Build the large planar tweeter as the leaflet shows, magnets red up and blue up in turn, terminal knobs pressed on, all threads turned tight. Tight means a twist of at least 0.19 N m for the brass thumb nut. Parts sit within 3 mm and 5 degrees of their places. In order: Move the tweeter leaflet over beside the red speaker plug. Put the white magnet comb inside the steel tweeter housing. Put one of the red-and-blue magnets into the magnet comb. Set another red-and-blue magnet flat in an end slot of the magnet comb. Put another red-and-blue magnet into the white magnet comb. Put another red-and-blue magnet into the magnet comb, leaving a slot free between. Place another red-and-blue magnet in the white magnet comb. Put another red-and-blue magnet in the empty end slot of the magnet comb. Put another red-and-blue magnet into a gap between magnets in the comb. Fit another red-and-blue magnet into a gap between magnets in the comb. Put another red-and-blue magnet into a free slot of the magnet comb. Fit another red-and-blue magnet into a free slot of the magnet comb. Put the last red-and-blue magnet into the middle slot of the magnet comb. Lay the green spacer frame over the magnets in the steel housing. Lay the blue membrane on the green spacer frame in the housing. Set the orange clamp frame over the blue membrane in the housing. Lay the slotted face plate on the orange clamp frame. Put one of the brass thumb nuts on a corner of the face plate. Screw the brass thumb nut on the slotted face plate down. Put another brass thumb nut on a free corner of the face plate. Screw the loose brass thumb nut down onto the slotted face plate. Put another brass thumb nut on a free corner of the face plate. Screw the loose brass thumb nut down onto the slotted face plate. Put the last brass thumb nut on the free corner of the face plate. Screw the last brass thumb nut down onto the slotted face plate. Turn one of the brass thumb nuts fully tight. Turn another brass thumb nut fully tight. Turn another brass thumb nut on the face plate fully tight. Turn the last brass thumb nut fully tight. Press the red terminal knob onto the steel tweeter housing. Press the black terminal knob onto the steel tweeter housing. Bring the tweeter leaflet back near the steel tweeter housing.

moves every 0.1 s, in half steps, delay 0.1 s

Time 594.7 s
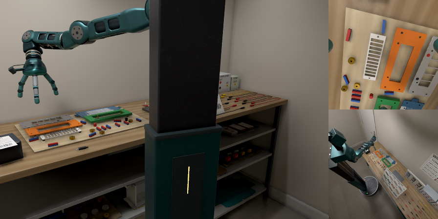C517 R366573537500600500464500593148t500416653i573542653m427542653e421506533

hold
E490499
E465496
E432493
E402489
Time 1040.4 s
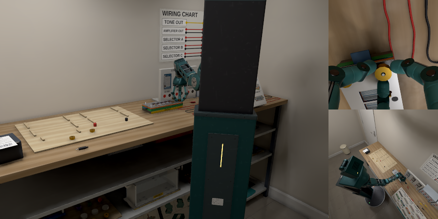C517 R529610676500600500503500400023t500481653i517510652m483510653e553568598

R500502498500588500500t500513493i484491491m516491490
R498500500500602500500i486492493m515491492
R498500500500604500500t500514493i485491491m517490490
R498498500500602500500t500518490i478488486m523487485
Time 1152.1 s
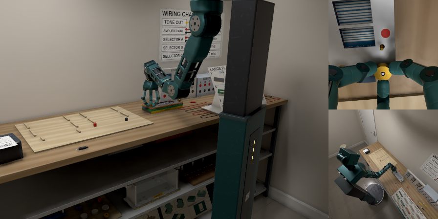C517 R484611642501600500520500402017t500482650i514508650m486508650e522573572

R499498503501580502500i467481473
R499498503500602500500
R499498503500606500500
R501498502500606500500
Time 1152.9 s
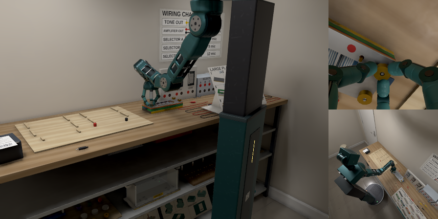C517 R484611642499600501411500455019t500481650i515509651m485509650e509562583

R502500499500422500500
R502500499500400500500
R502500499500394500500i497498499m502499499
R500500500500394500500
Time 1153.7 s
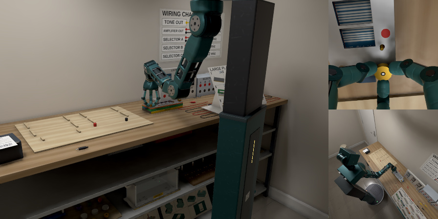C517 R484611642500600500522500402018t500482650i515509650m486508650e523573572

R501500502501488502500
hold
Rm532482474
Rt500514493i479488487m519489488
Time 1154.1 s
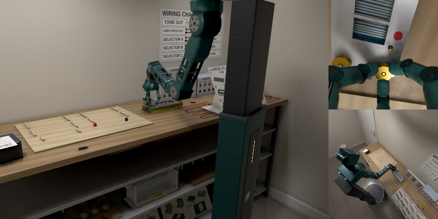C517 R484611642500600501533501406017t500483650i516509651m486508650e523573572

Rt500501499i498499499m502499499
Rt500499500i501500500m499500500
Rt500499500m499500500
Rt500499500i501501500m499500500
Rt500498500i501501500m499501500
Rt500493501i506503500m494503500
Rt500492502i506504501m492505501
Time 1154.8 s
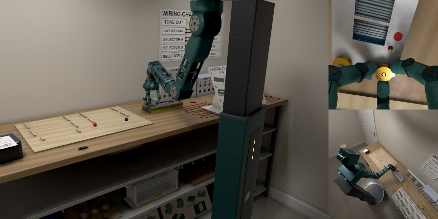C517 R484611642500600501532501405024t500480650i518510651m483510650e523573572

Rm493504502
Rt500497501i503502501
Rt500503501i497499501m502499501
R499498498
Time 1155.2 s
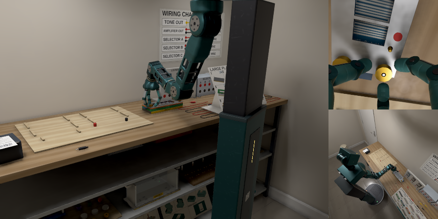C517 R484611642500600500532501405039t500473652i524514652m476514652e523573572

Rt500501500i499500500m501499500
Rt500507497i491495496m509495496
Rt500502500i498499500m501499500
Rt500503501i497498501m502499501
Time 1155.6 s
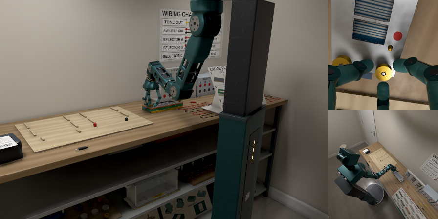C517 R484610642500600500532501405026t500478651i518510651m481511651e523573572

Rt500502502i503502502m501500502
Rt500504501m503498501
Rt500503500m504498500
Rt500511495i484491493m514492493
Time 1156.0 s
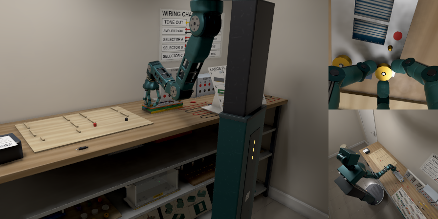C517 R484610642500600500532501405025t500481653i520511653m483510653e523573572

Rt500521488i471483482m524486483
R502500499t500516491i478487488m519489488
R502498499500520500500t500510495i487492494m511494494
R502498499500560500500t500511495i485491492m512493493
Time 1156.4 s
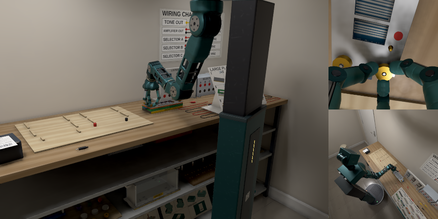C517 R484611642500600500532500405017t500484652i516509651m486508651e523573572

R502498499499592498500t500514493i482489489m516491490
R502498499499604498500t500516492i479488488m518489489
R501498497500606500500t500518490i478487486m520488487
R501498497500604500500
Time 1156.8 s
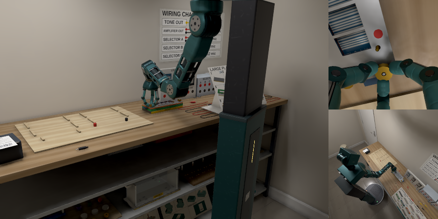C517 R484611642500600500465500406018t500483652i516509651m486508651e516569576

R501498497500604500500t500510495i487492493m511493493
R499498496499604498500t500501500i499499500m501499500
R499498496499564498500t500499500i501500500m499500500
R499498498499482498500t500499500i501501500m499501500
